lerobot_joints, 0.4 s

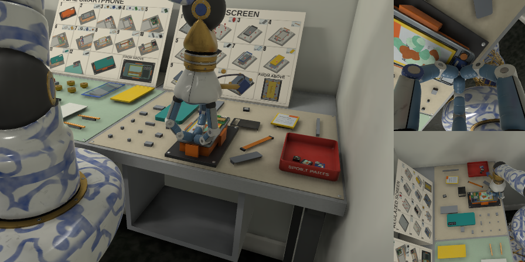R joints -45 32 -84 134 42 53 101, 332 -128 40, -2 3 -100, -98 -20 1, 5, tips 0 -10 133, 9 5 133, -9 5 133. Torso joints 433. Base. Camera -152 -419 324, 78 46 -42, 52 -85 3
{"j1.pos": -45.3, "j2.pos": 32.0, "j3.pos": -84.2, "j4.pos": 134.3, "j5.pos": 42.4, "j6.pos": 53.0, "j7.pos": 100.8, "grip.pos": 3, "thumb_x.pos": 0.0, "thumb_y.pos": -10.4, "thumb_z.pos": 132.9, "index_x.pos": 9.0, "index_y.pos": 5.4, "index_z.pos": 132.9, "middle_x.pos": -8.9, "middle_y.pos": 5.0, "middle_z.pos": 132.6, "t1.pos": 432.7, "forward.pos": 0.0, "left.pos": 0.0, "turn_left.pos": 0.0}

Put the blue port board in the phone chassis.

{"j1.pos": -44.8, "j2.pos": 32.1, "j3.pos": -83.4, "j4.pos": 134.5, "j5.pos": 42.8, "j6.pos": 52.5, "j7.pos": 100.5, "grip.pos": 0, "thumb_x.pos": 0.0, "thumb_y.pos": -7.1, "thumb_z.pos": 129.7, "index_x.pos": 3.4, "index_y.pos": 3.1, "index_z.pos": 128.9, "middle_x.pos": -4.5, "middle_y.pos": 2.5, "middle_z.pos": 129.2, "t1.pos": 432.7, "forward.pos": 0.1, "left.pos": 0.0, "turn_left.pos": 0.0}
